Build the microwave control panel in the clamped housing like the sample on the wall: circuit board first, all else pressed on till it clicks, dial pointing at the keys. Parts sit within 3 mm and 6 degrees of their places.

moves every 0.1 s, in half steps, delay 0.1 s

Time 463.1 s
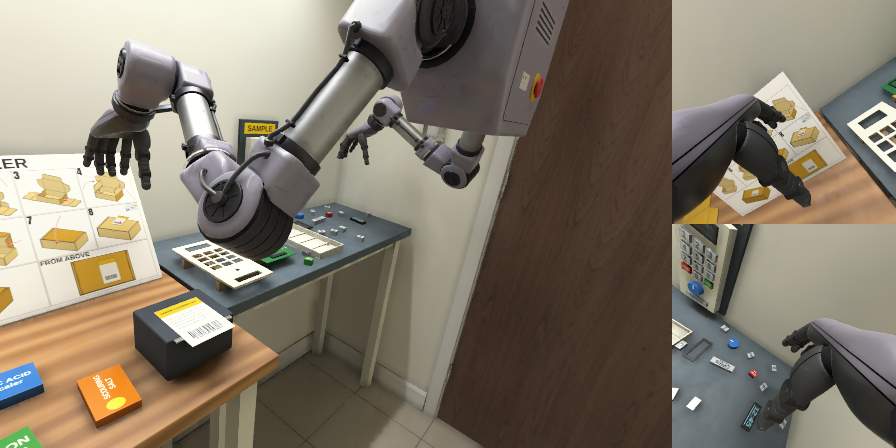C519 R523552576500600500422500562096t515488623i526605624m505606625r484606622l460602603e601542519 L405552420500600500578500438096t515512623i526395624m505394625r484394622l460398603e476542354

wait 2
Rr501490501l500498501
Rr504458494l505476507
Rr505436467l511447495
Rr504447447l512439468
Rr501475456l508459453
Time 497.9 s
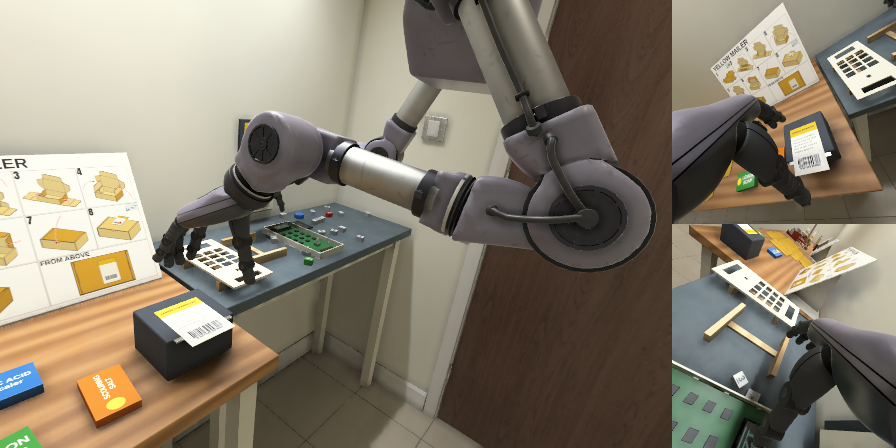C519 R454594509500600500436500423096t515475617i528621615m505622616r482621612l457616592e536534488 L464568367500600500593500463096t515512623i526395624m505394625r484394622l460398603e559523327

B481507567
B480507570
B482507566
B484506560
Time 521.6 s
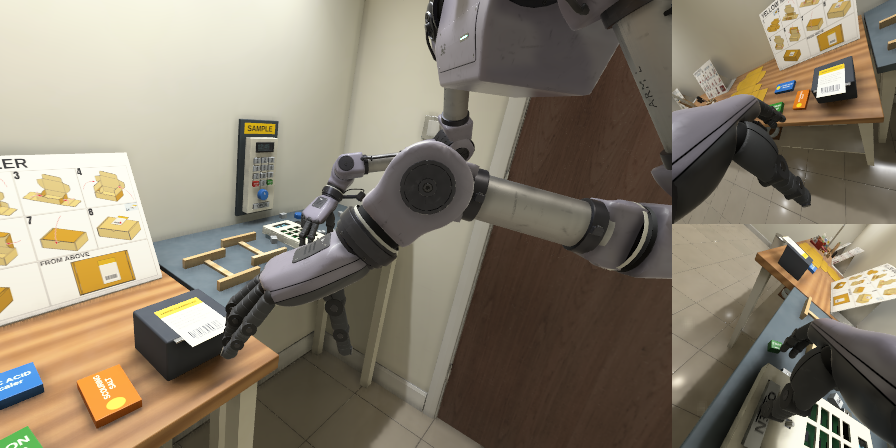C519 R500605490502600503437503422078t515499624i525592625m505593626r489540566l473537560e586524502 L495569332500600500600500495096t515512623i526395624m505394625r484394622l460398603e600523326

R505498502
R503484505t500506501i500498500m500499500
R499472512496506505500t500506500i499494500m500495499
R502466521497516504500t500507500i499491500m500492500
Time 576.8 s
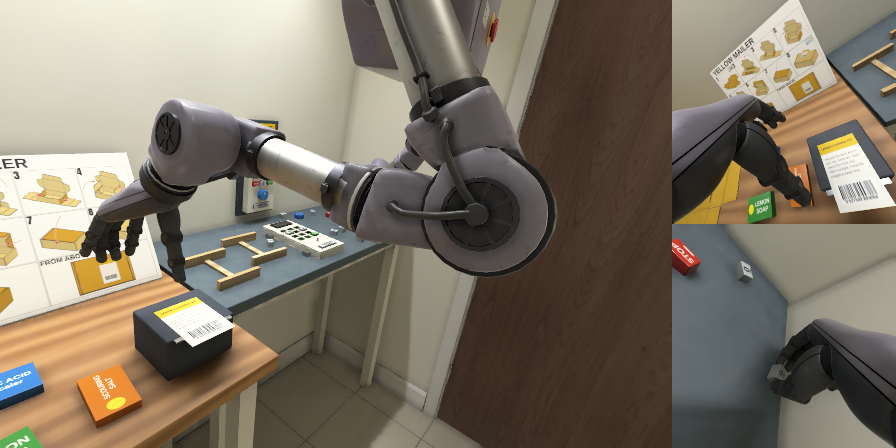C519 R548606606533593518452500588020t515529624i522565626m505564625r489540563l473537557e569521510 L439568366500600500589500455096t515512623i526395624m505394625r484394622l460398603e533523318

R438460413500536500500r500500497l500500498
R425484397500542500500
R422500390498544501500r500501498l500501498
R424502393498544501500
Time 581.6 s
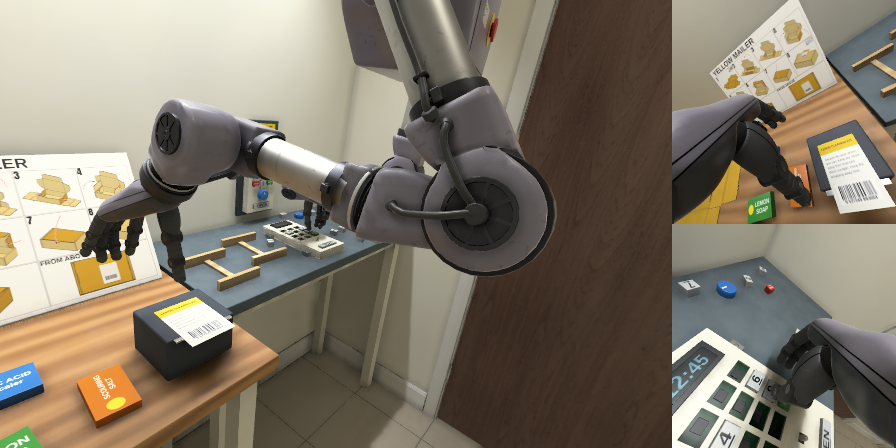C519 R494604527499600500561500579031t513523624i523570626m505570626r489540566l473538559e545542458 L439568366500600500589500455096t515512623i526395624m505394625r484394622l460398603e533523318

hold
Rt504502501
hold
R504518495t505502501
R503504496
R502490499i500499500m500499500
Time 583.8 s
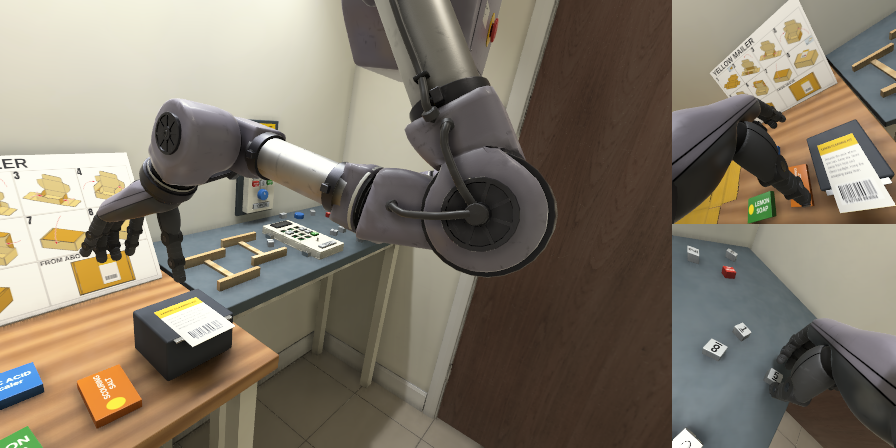C519 R535606533500600500543500590029t515525625i522569626m505569626r489540566l473538559e588531465 L439568366500600500589500455096t515512623i526395624m505394625r484394622l460398603e533523318

hold
hold
R500506500
R500514500
R500516500
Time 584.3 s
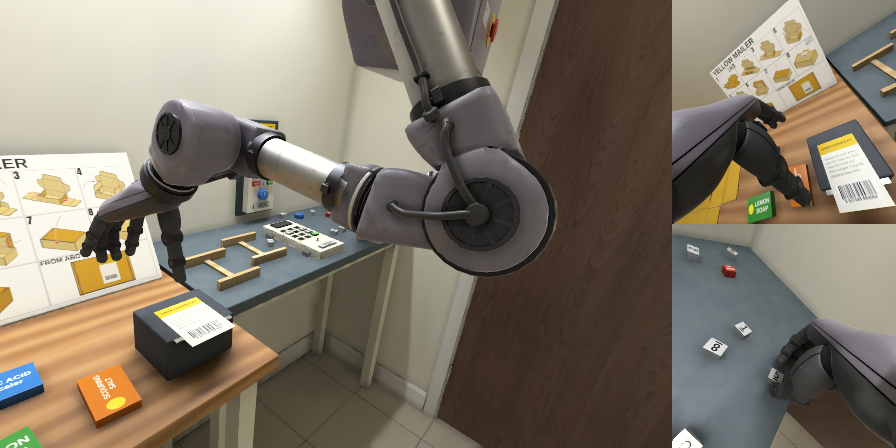C519 R535607533500600500543500590029t515525625i522569626m505569626r489540566l473538559e588531465 L439568366500600500589500455096t515512623i526395624m505394625r484394622l460398603e533523318

R500516500t500503500i500496500m500498500
R501512502t500506500i499493500m500495500
R500508500m500494500
Rt500505500i499493500m500494500
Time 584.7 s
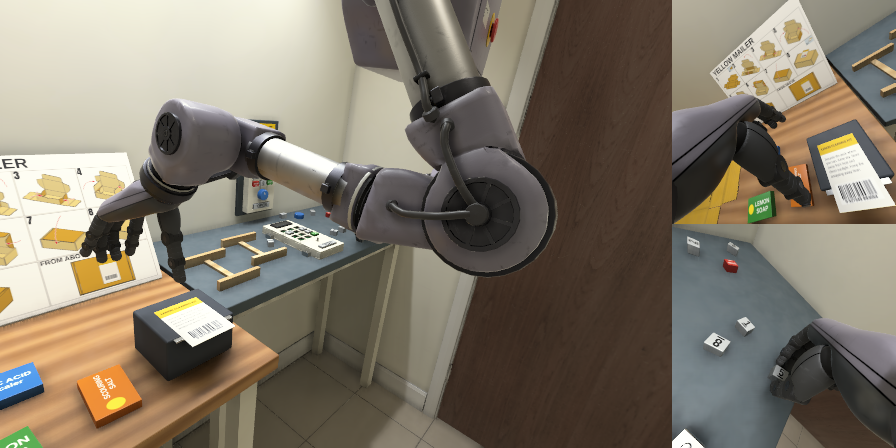C519 R535610533500600500543500590020t515529625i522563626m505565626r489540566l473538559e586532464 L439568366500600500589500455096t515512623i526395624m505394625r484394622l460398603e533523318

R500500500t500505500m500494500
Rt500505500
Rt500504499i500497499m500499499
R500498500t501508497i500495498m500498498r500500497l500500498
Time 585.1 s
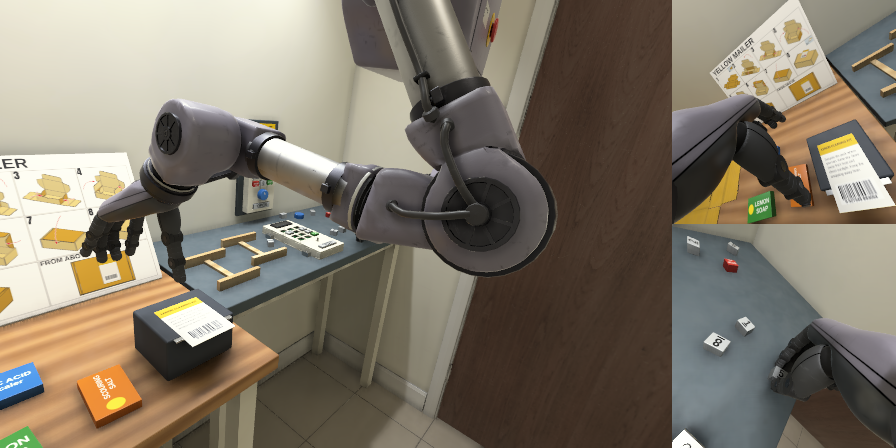C519 R535610533500600500543500590015t515531625i522561626m505561626r489540566l473538559e586532464 L439568366500600500589500455096t515512623i526395624m505394625r484394622l460398603e533523318

R497482499t500507497
R490462498500494500500t501510497i499493498m500495498r500500497l500500497
R464448492500474500500m500495499r500500497
R433446483500452500500l500500498
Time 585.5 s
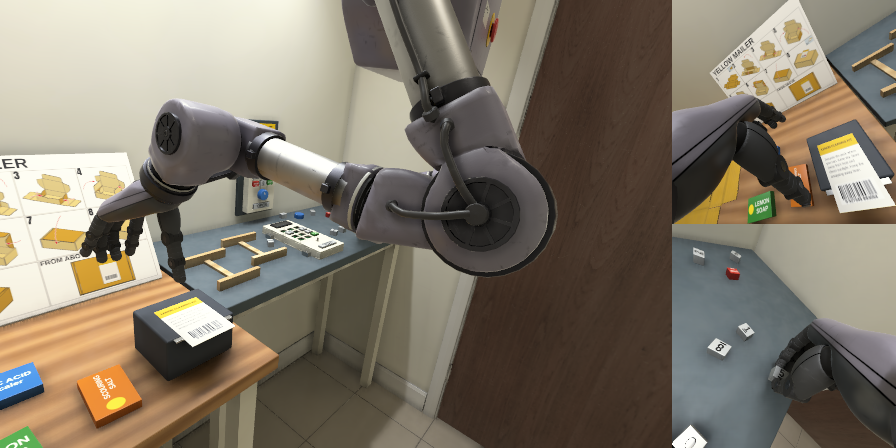C519 R533604532500600500539500592014t515531624i522560626m505561625r489540563l473538557e587531465 L439568366500600500589500455096t515512623i526395624m505394625r484394622l460398603e533523318

R401466475500430500500r500500497l500500498
R384488473500418500500r500501497l500500498
R377498472500412500500
R379500471499412503500l500501498
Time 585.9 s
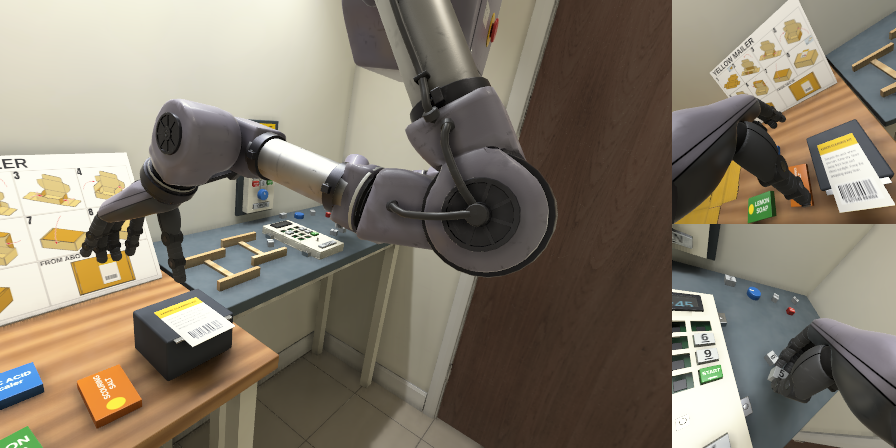C519 R512598527501600500487500599014t515531624i522559626m505560626r488541559l473538555e583534459 L439568366500600500589500455096t515512623i526395624m505394625r484394622l460398603e533523318

R380502470499414503500r500501499
R383504471499416503500
R407510479499434503500
R438514485499454503500l500501499
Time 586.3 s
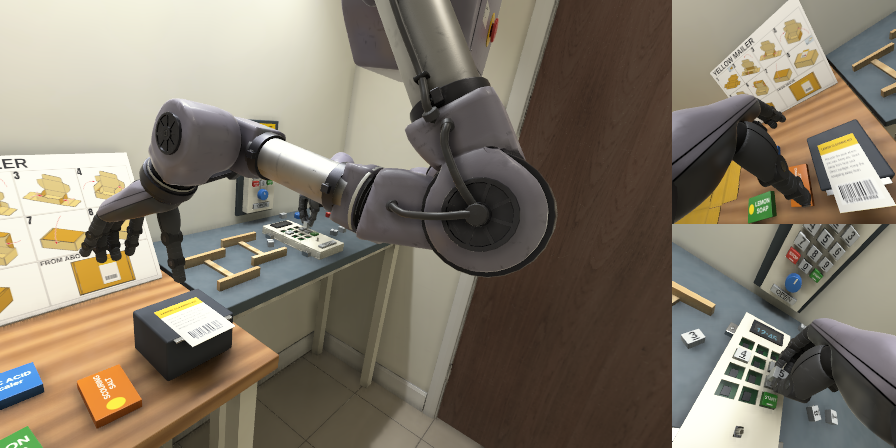C519 R487599521500600501432500573014t515531624i522559626m505560626r488542558l473538553e571538457 L439568366500600500589500455096t515512623i526395624m505394625r484394622l460398603e533523318

R469516493498476501500
R489514497
R500508500
R502506499
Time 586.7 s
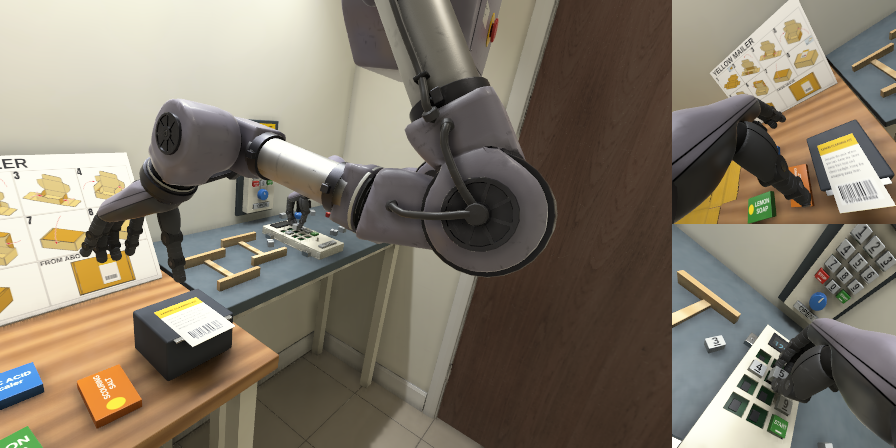C519 R481602520500600500421500562014t515531624i522559626m505560626r488542558l472539552e566540459 L439568366500600500589500455096t515512623i526395624m505394625r484394622l460398603e533523318

hold
R500502500
hold
hold
hold
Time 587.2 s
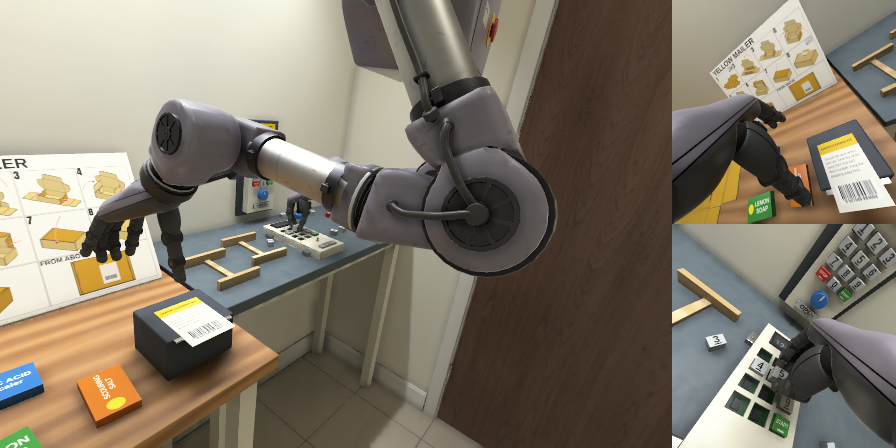C519 R481602520500600500422500562014t515531624i522559626m505560626r488542558l472539552e566540459 L439568366500600500589500455096t515512623i526395624m505394625r484394622l460398603e533523318

R498502501502506499500
R498504501502510499500
R497504499
R500506500t501507499i500496499m500497499
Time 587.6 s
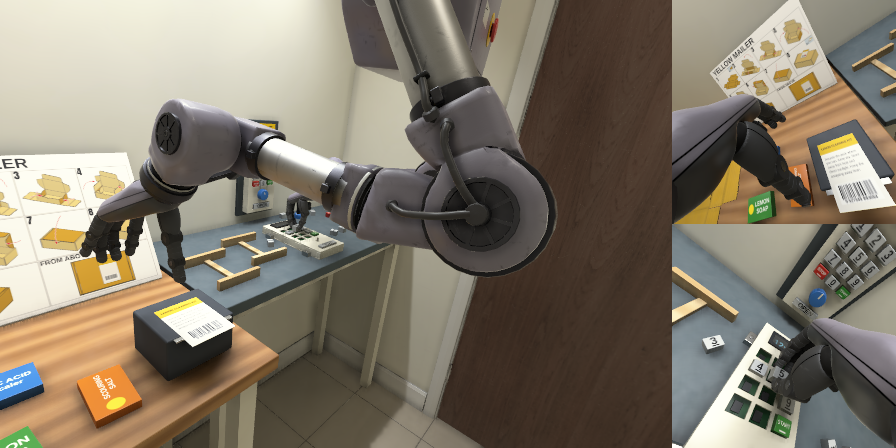C519 R481603520500600501424500565014t515531624i522559626m505560626r488542558l472539552e564540458 L439568366500600500589500455096t515512623i526395624m505394625r484394622l460398603e533523318

R500508500t500502500i500499500m500499500
R500510500t500499500i500501500m500501500
R500512500
R500512500i500501500m500501500
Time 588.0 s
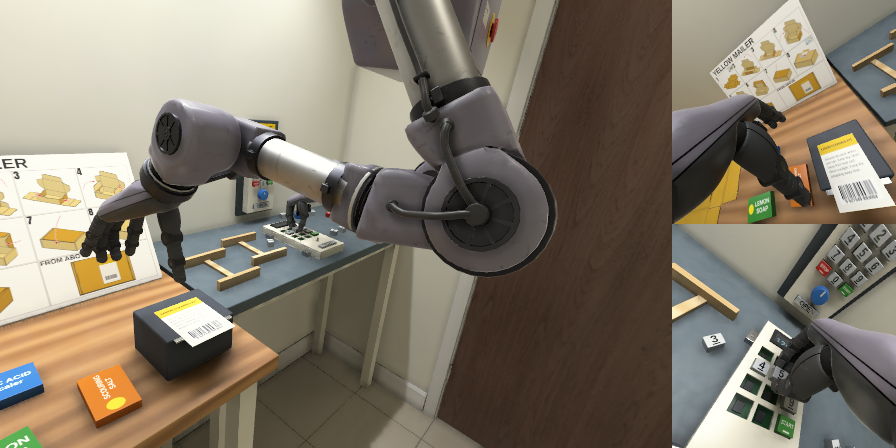C519 R481605520500600501424500565016t515529625i522560626m505561626r488542558l472539552e564540458 L439568366500600500589500455096t515512623i526395624m505394625r484394622l460398603e533523318

R500508500t500499500i500501500m500501500
Rt500497500i500503500m500504501
Rt500495499i501508499m500508500r500499502l500499502
R502502499i501509499m500509500r500499505l500499504
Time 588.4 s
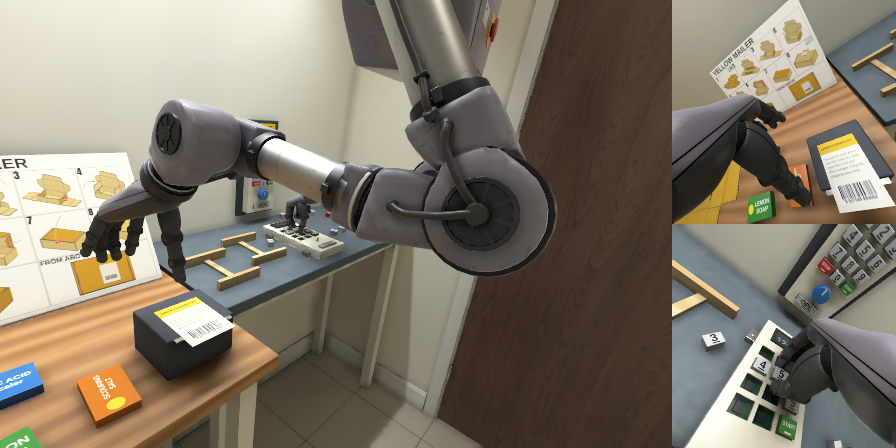C519 R480605520500600501424499565018t515528625i522561626m505561625r488542558l472539552e564540458 L439568366500600500589500455096t515512623i526395624m505394625r484394622l460398603e533523318

R500492500t500498500i501508500m500509501r500498506l500498505
R498480501t500501500i500502500r500499505l500499505
R498482501t500503500i500498500m500500501r500500504
Rm500497500l500500502
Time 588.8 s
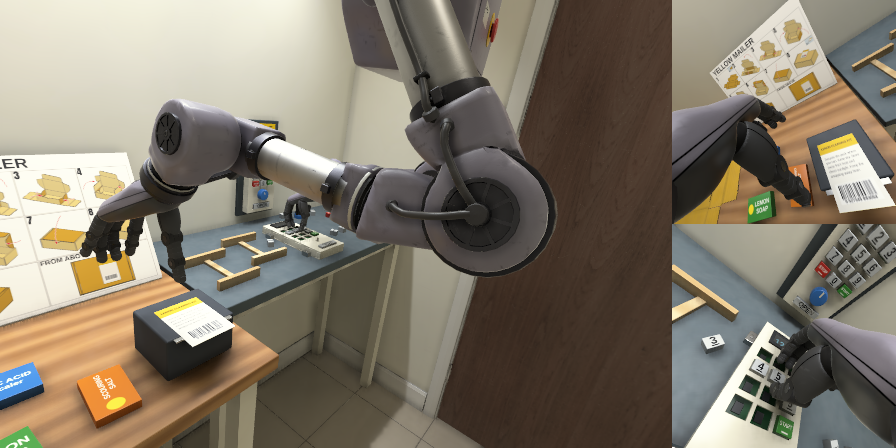C519 R480603520500600501424500565029t515526624i522569625m505570626r489540564l473537558e564540458 L439568366500600500589500455096t515512623i526395624m505394625r484394622l460398603e533523318

Ri500498500l500500501
Rr500500501
R499500503m500499500
R489500513
R480502522498500501500
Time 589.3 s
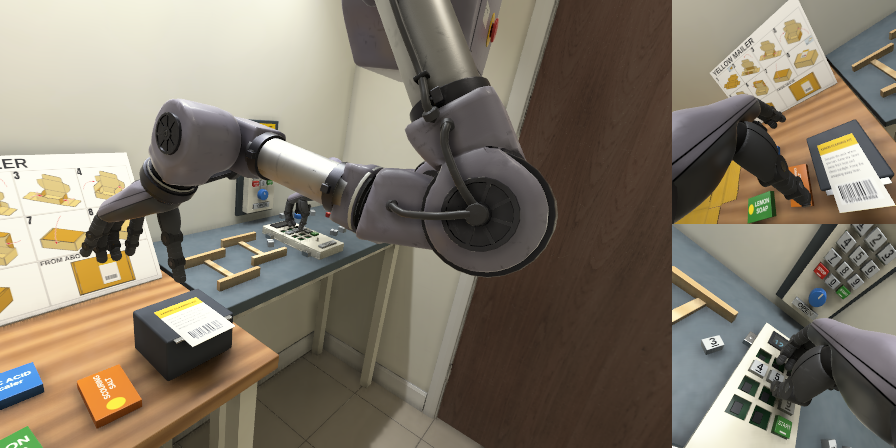C519 R480603520500600501424500565025t515527624i522567625m505567625r489540566l473537559e563540459 L439568366500600500589500455096t515512623i526395624m505394625r484394622l460398603e533523318

R483506516
R496514505
R503516496
R504520495
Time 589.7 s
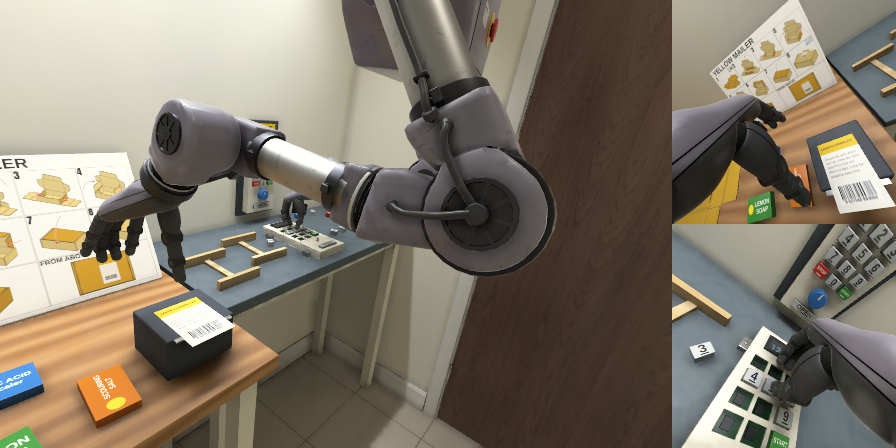C519 R477604523500600500424500565025t515527624i522567625m505567625r489540566l473538559e561540461 L439568366500600500589500455096t515512623i526395624m505394625r484394622l460398603e533523318

Rt500501501
hold
hold
hold
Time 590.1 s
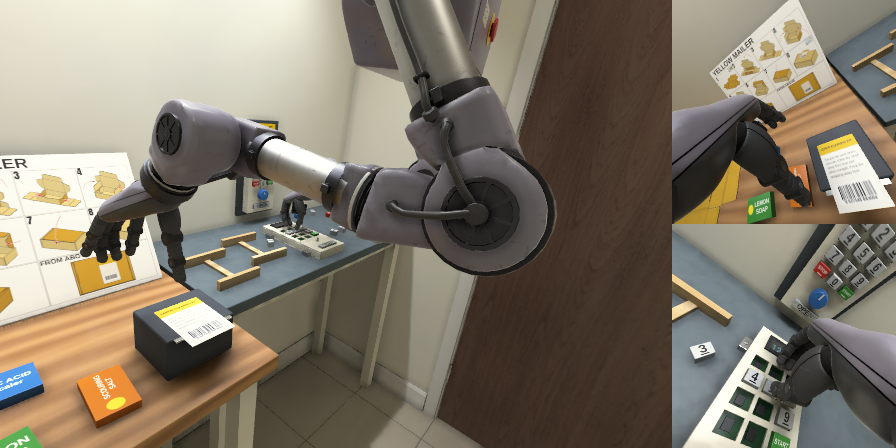C519 R477604523500600500424500565025t515527624i522567625m505567625r489540566l473537559e561540461 L439569366500600500589500455096t515512623i526395624m505394625r484394622l460398603e533523318

R505504497t501502501
R504490500t501499501i500502501m500502500
R504480503503504501500i500502500
R509476509503512501500t500497500
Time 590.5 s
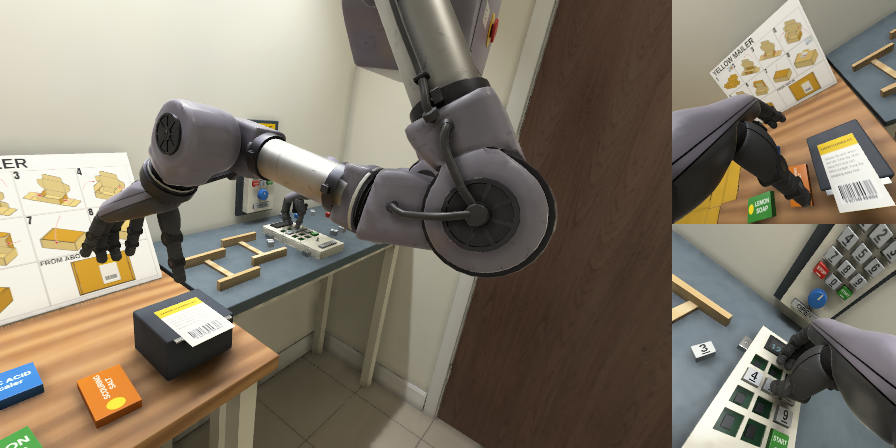C519 R478602523500600500425500566026t515527625i522568626m505568625r489540566l473537559e562540461 L439568366500600500589500455096t515512623i526395624m505394625r484394622l460398603e533523318

R528484519501532502500t500498499
R552490534500554500500
R568496543500570500500
R573498548500578500500
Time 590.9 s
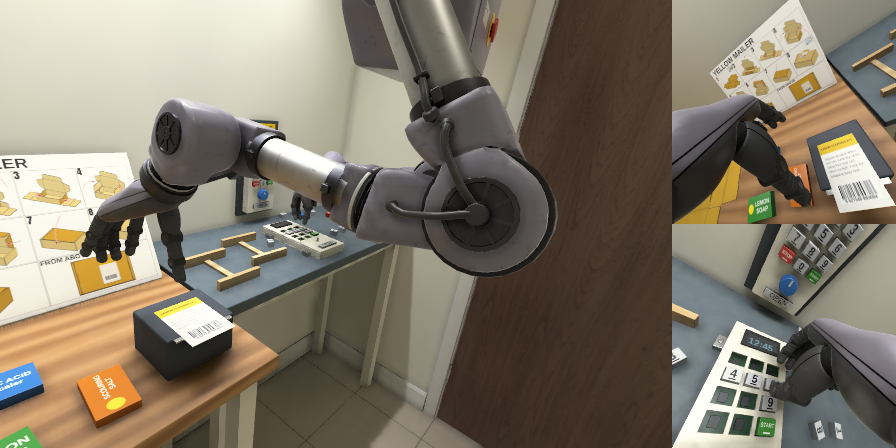C519 R486599528500600500447500585029t515525624i522569625m505569625r489540566l473537559e565540461 L439568366500600500589500455096t515512623i526395624m505394625r484394622l460398603e533523318

R573500550502578499500
R576500550502582499500
R576500550502582499500
R574502551501580497500
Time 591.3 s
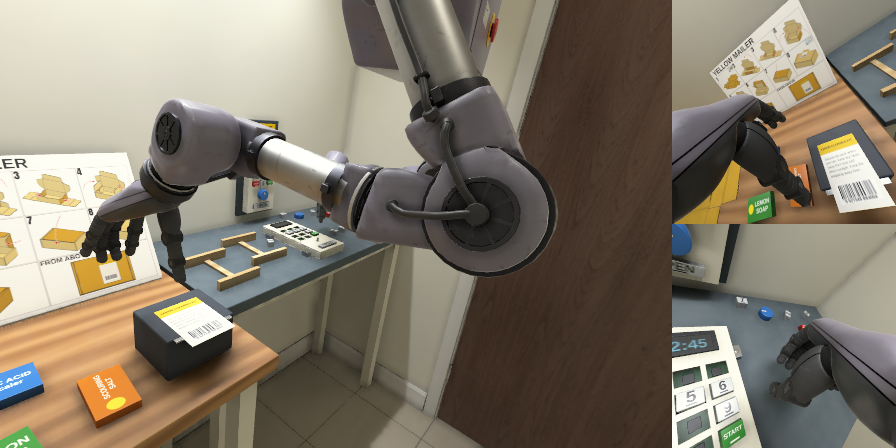C519 R504599540499600500511500599029t515525624i522569625m505569625r489540566l473538559e568538468 L439568366500600500589500455096t515512623i526395624m505394625r484394622l460398603e533523318

R574506551499580498500
R570512547499574498500
R554518535501558497500
R534522523501538497500
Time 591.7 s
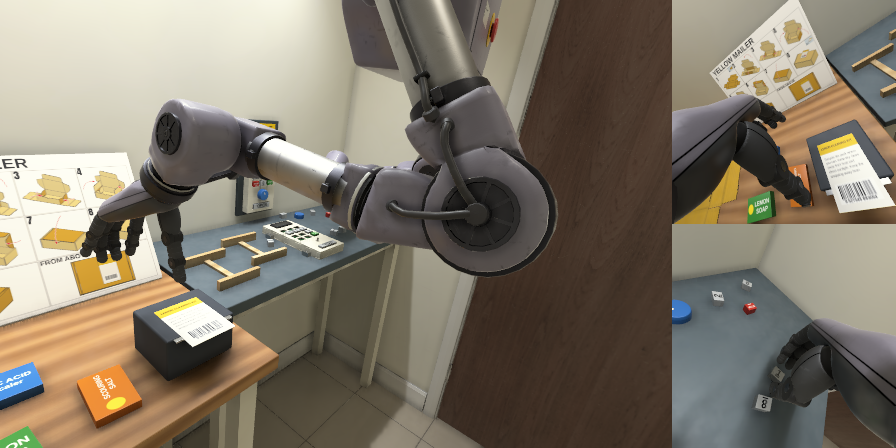C519 R517601549499600500556500583029t515525624i522569625m505569625r489540566l473538559e567537477 L439568366500600500589500455096t515512623i526395624m505394625r484394622l460398603e533523318

R517520511499520498500
R506514503
R500508500
R499506498
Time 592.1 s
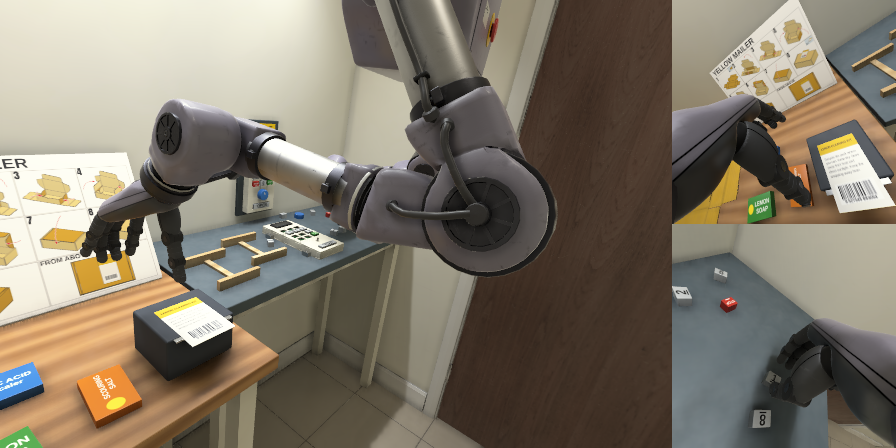C519 R521605551500600500566500575029t515525624i522569625m505569625r489540566l473537559e564537480 L439568366500600500589500455096t515512623i526395624m505394625r484394622l460398603e533523318

hold
R500502500
hold
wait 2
R499506498
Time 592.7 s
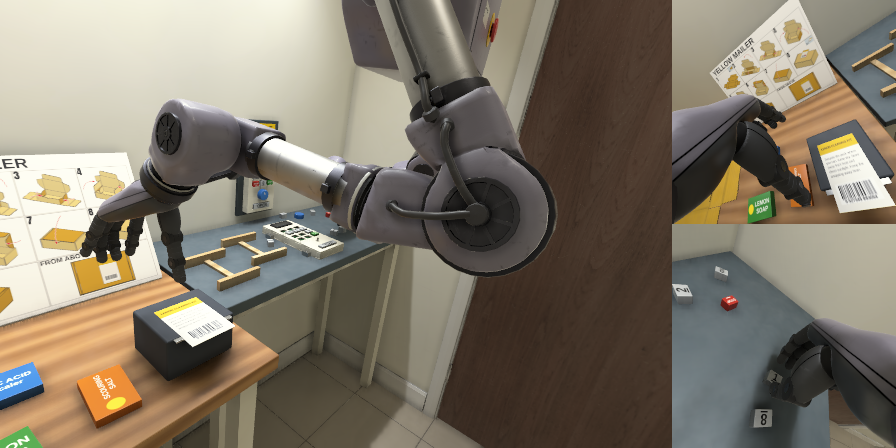C519 R520605551500600500566500575029t515525624i522569625m505569625r489540566l473538559e564537480 L439568366500600500589500455096t515512623i526395624m505394625r484394622l460398603e533523318

R499512498500502500500
R499516498
R500516500t500502500i500499500m500498500
R500512500t500505500i500496500m500495500
